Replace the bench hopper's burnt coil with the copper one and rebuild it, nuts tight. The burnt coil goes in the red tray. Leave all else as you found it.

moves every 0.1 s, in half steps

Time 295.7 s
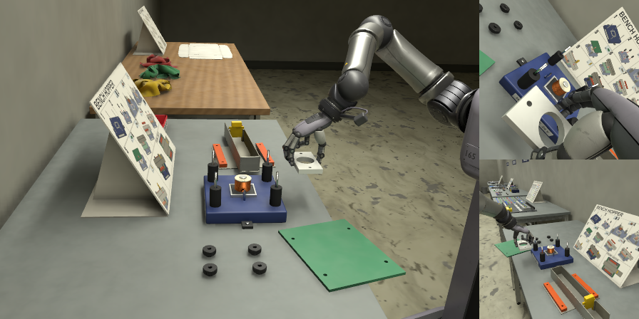C523 R540600504500600500400500491051t512507605i520570606m506571605r491535549e593536574

R391446488t501514499i499493499m499492499
R371474486t502523497i499489499m499488498r500501499
R367492485t503535492i499483498m499483496e456542437
R371504486t503539490i499481497m500481495e452554432
R392518487t503538490i499481497r500501500
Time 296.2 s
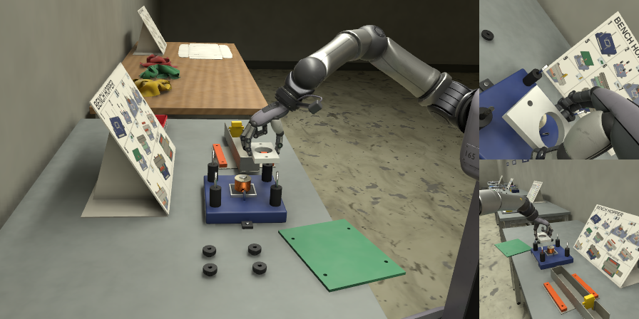C523 R513596502501600500400501491050t512507605i520570605m506570605r491536547e586542563

R423536492t503535491i498482497
R454550496t502530494i498484498m499484497
R480556498t502524497i499488499m499488498r500500499
R493546498t501518498i499491499m499491498
R501528497t501513499i500493500m500493499
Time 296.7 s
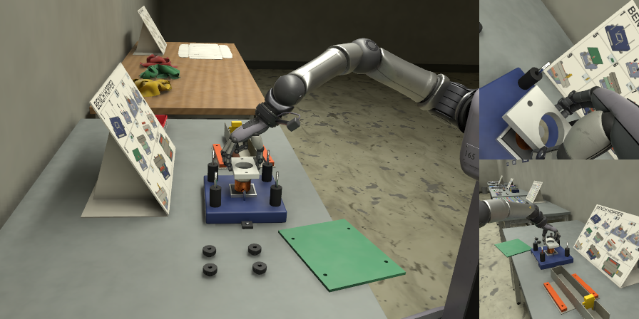C523 R505606501500600500400500491051t512507605i520570605m505570605r491536547e581549556

Rt501510499i500495500m500494499
Rt501513499i500494500
Rt501522497i499489499m499489498r500500501
Rt502534493i498483498m499484496
Rt503539490i498481497m499481495r500497502
hold
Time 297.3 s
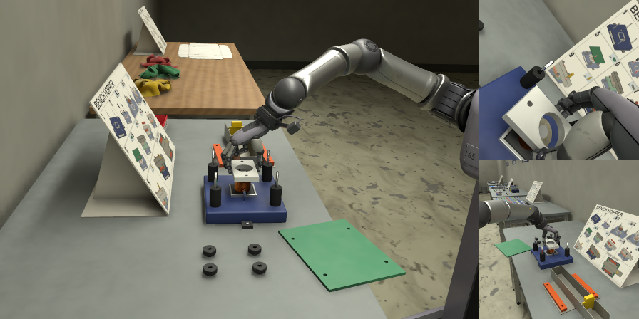C523 R505607501500600500400500491050t512507604i520570605m505570605r491535548e581550556

Rr500496502
R502498499t503537490
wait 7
R501500497
R501502497
R501504497
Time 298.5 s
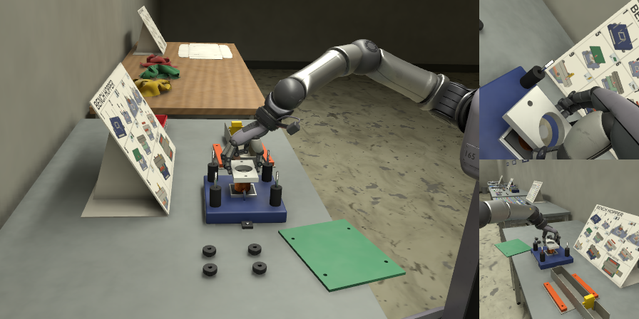C523 R505608501500600500400500491050t512508604i520570605m505570605r491532550e581550556

R502506499
R502508499
R502510499
R502512499
R504512499
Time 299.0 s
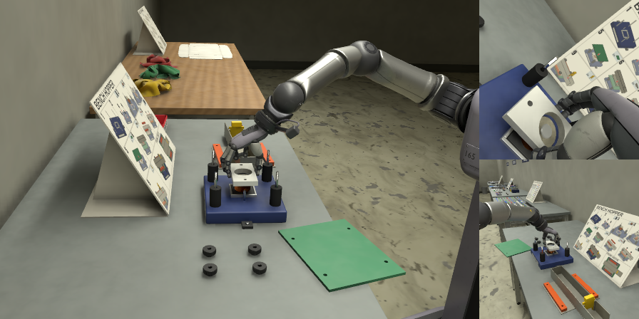C523 R505610501500600500400500491050t512508604i520570605m505570605r491532550e581551556

R504512499
R504510499
R504510499
R502512499
R502512499
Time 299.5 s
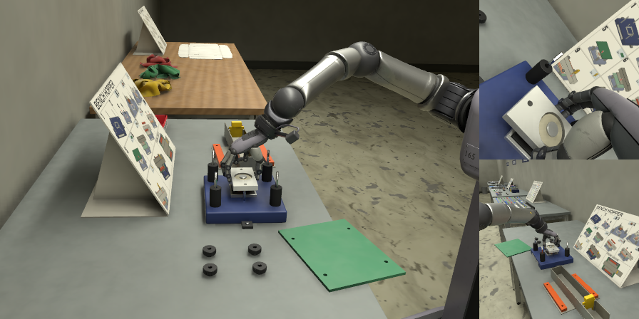C523 R505612501500600500400500491050t512508604i520570605m505570605r491532550e581551555

R501512497
R503512497
R504512499
R504510499e496508501
R502510499e496510501
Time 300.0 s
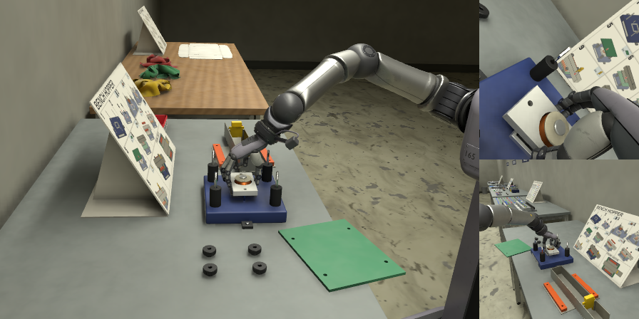C523 R505616501500600500400500491050t512508604i520570605m505570605r491532550e580553555

R502510499e496510501
R502510499
hold
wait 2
Rt501519497i499490499m500490498
Rt500499500i500499500m500499500
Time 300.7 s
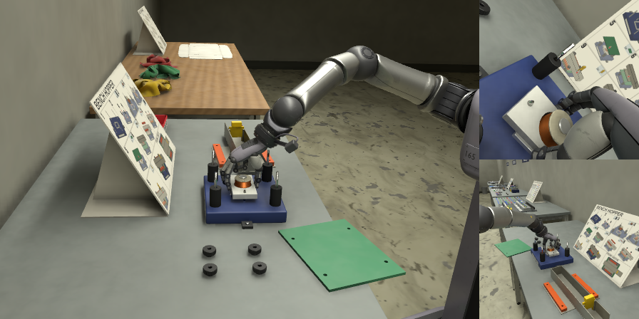C523 R505618501500600500400500491050t512507604i520570605m505570605r491532550e580554555

Rt500499500i500502500m500501500
Rt500498500i500503500m500503500
Rt500498500i500504500m500504500
Rt500492500i500508500m500508500r500500502
Rt501493500r500501504
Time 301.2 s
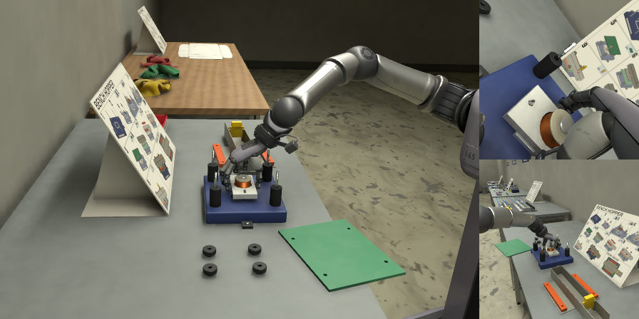C523 R505618501500600500400500491060t512502604i520575606m505575605r491532550e580554555

Rt501496500i500503500m500504500
Rt500501500r500502503
Rt500502500r500501502
R502486499r500501502
R502468499
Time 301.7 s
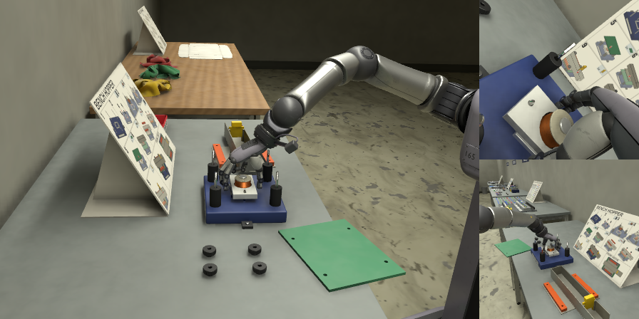C523 R505618501500600500400500491067t513499604i520578605m505579605r491533555e580554555

R502440499
R504414499
R507392496
R515382493e517462501
R532388481e522458501
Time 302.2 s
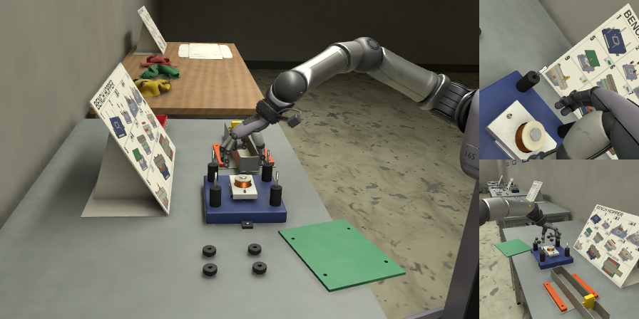C523 R505601500500600500400500491066t513500604i520578605m505579605r491534555e582548556

R558406466e523454501
R581430452e527450499
R593452444e528454497
R588466448
R574478456
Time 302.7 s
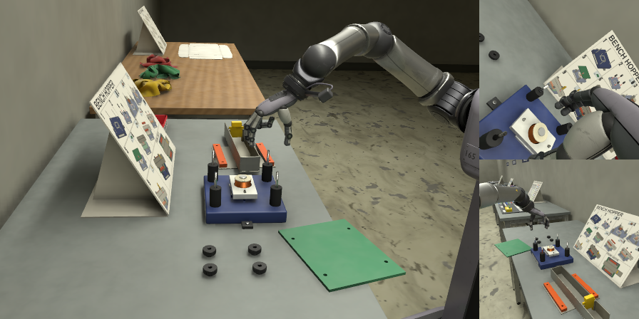C523 R520586491499600500400499491066t513500604i520578605m505579605r491534555e588538556

R551484470
R528492482
R512496492
hold
hold
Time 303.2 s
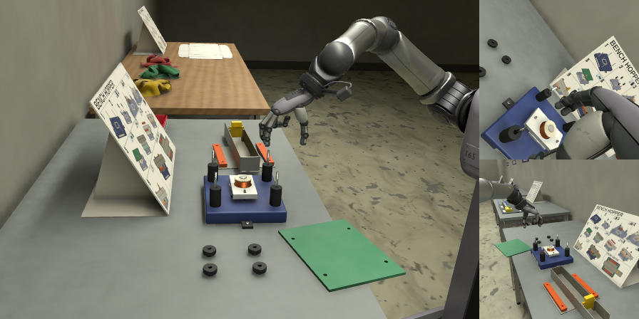C523 R526585488500600500400500491066t513500604i520578605m505579605r491534555e590535555

hold
R506504498506496500500
R516516492518484503500
R534534487537468503500e496506480
R553550480559448506500e494508470
R570566475578428508500e494510456
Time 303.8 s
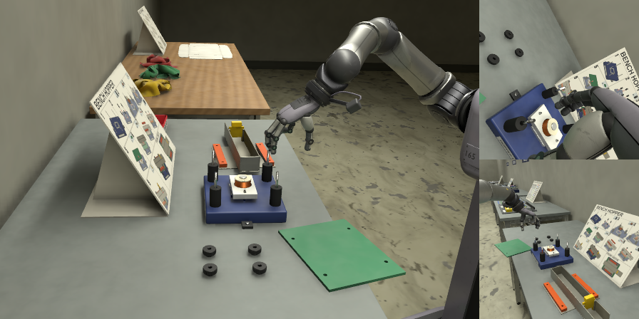C523 R530589487497598517403501476066t513500604i520578605m505579605r491534555e590536552

R584576474598410510500e496512444
R596578472613396511500e499514435
R604576470625384513500e501520426
R609568466632374515500e503522421
R613558460635370518500e507526420
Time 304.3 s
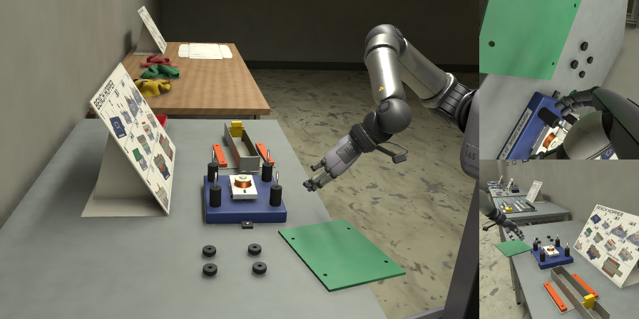C523 R548604483454558567442537428066t513500604i520578605m505579605r491534555e589539539

R616548457634370523500e510530421
R621538451629374527500e512532422
R624532448619380530500e515532425
R624526448607388532500e516532434
R618520455591402533500e517530442
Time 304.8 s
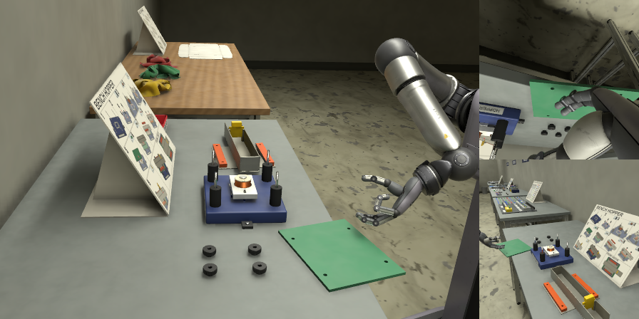C523 R569610473404499528485587453066t513500604i520578605m505579605r491534555e592545523

R608514462573416530500e516526453
R590510472555434526500e515520461
R567506480538452519500e510516473
R540504489523472511500e507510483
Re504506492
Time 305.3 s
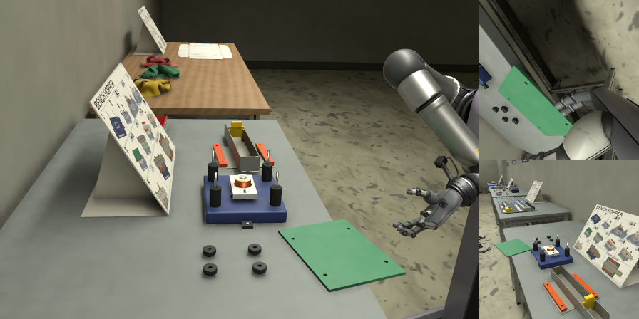C523 R589612464407480468482598490066t513500604i520578605m505579605r491534555e595549515

hold
R502498499
hold
hold
R488516496t500504500i500498500m500498500
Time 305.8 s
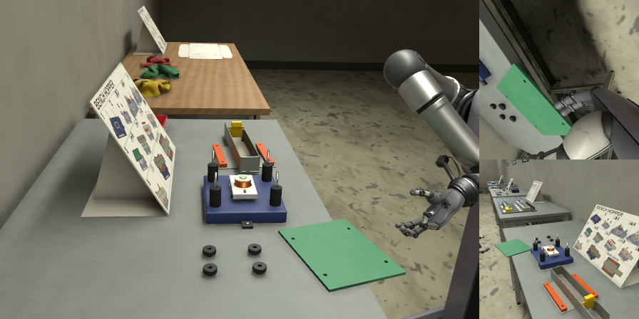C523 R590612463408480467482598491066t513500604i520578605m505579605r491534555e595550515

R474534492t500512500i500490500m500489500
R455556485t500513500i500489500m500488500e489534491
R444568483t500512500i500489500m500488500e486544490
R446566484t500502500i500496500m500495500e485544492
R456554487t500509499i500496499m500495499r500500499
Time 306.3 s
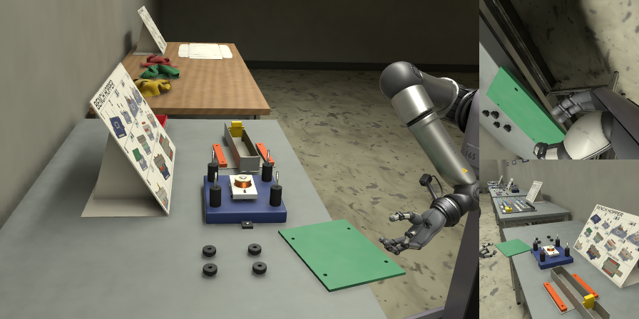C523 R580624460408479467481598491040t513513604i520566606m505565606r491534555e593556513

R475534494t500501500i500497500m500496500r501500500
R487516498t500503500i500495500m500496500r500500501
Rt500506499i500496500m500496499r500500501
Rt502521495i499489498m500490497r500500498
Rt500504500i500497500m500497500r500500499
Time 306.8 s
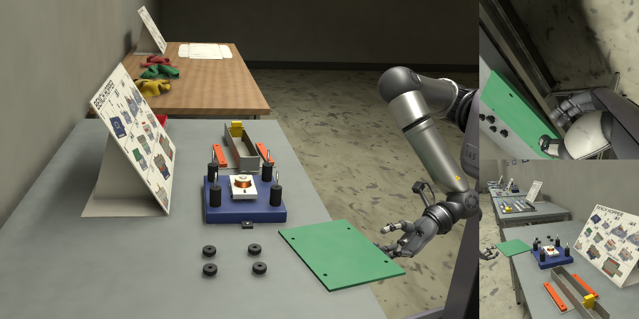C523 R578627460408480467482598491017t513527602i519557604m505556604r492534555e592559513

Rt500495501i501502500m500502501r500500501
R492502496i501505501r500500501
R478510490501500502500
R463514485
R456512483
